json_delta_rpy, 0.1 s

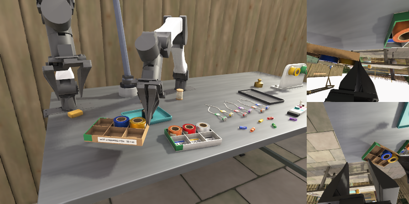R 355 -319 158, 34 1 -94, -2 100 0, 55. L 466 -133 84, 57 -43 -70, 62 78 2, 1. Camera 894 -368 335, -80 47 -37, 50 87 2

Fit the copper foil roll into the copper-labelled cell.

{"right": {"position": {"x": -2.1, "y": -3.4, "z": 1.6}, "rotation": {"roll": 0.1, "pitch": 0.3, "yaw": -0.5}}, "left": {"position": {"x": 0.4, "y": -14.0, "z": -6.2}, "rotation": {"roll": -0.6, "pitch": -0.4, "yaw": 1.1}, "grip": 0.00}}
